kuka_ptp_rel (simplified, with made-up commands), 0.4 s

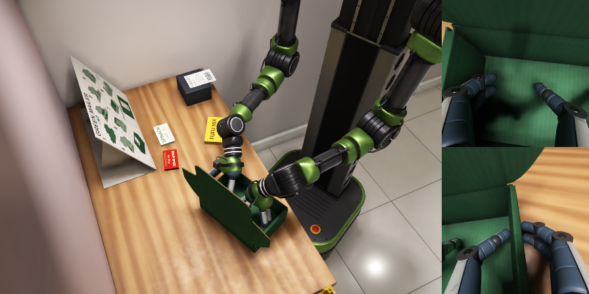R joints -7 -8 96 49 -47 63, 570 -117 29, 73 -2 -69, -7 -100 -5, 17, tips 0 -16 143, 12 17 145, -12 18 145. L joints -17 5 90 32 -65 90, 575 39 23, 44 5 -90, -1 -100 -6, 62, tips 0 41 146, 12 -38 147, -12 -39 147. Torso joints 659. Base. Camera 1060 363 1158, -46 -41 -79, -66 75 -1

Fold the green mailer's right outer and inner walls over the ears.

R: PTP_REL {A1 -0.53, A2 0.68, A3 2.41, A4 -7.08, A5 -4.04, A6 6.66}
R: GRIP(0.0)
R: SET_thumb({thumb_x 0.0, thumb_y 15.3, thumb_z -6.4})
R: SET_index({index_x 0.0, index_y -12.2, index_z -4.2})
R: SET_middle({middle_x 0.0, middle_y -11.7, middle_z -3.9})
L: PTP_REL {A1 -0.01, A2 -0.09, A3 0.17, A4 -0.02, A5 -0.03, A6 0.04}
L: GRIP(61.3)
L: SET_thumb({thumb_x 0.0, thumb_y -1.5, thumb_z -0.7})
L: SET_middle({middle_x 0.0, middle_y 1.0, middle_z -0.5})
